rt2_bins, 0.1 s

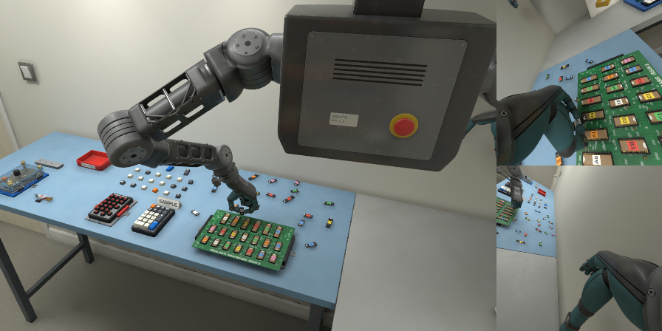R 353 -382 308, 1 0 -100, 64 77 0, 96, tips 15 -12 123, 21 106 124, 4 106 125, -13 107 122. L 189 306 49, -4 14 -99, -28 95 15, 4, tips 18 -33 106, 19 -60 108, 6 -44 66, -10 -41 59. Base. Camera -721 81 803, 83 19 -52, 23 -97 1

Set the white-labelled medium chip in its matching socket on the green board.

0 128 128 128 128 128 128 0 128 128 128 128 128 128 128 128 128 128 128 128 113 122 126 122 128 109 252 128 128 128 128 128 128 128 128 128 128 128 128 128 128 128
